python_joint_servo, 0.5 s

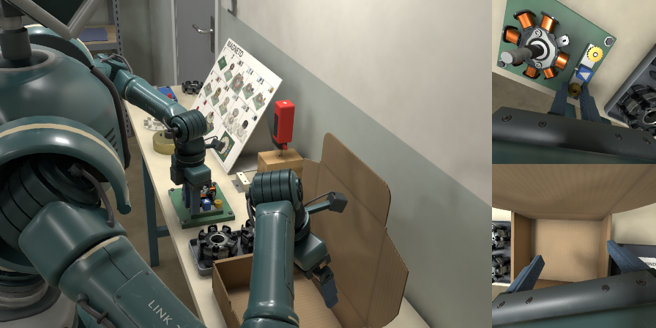R joints 46 50 -53 129 -127 93 49, 417 -178 148, 36 10 -93, 26 -97 0, 110. L joints 50 61 -76 127 -119 84 79, 322 229 46, 1 0 -100, 24 -97 0, 21. Torso joints 472. Base. Camera 95 -741 720, 30 82 -49, 94 -33 3
right.servo_j([0.809, 0.873, -0.917, 2.249, -2.221, 1.623, 0.850])
right.gripper.move(0.110)
left.servo_j([0.870, 1.070, -1.328, 2.224, -2.069, 1.466, 1.381])
left.gripper.move(0.021)
torso.move(0.472)
base.move(0.000, 0.000, 0.000)

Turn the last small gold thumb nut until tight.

right.servo_j([0.807, 0.873, -0.918, 2.249, -2.224, 1.622, 0.850])
left.servo_j([0.850, 1.060, -1.306, 2.219, -2.074, 1.481, 1.488])
left.gripper.move(0.015)
torso.move(0.473)
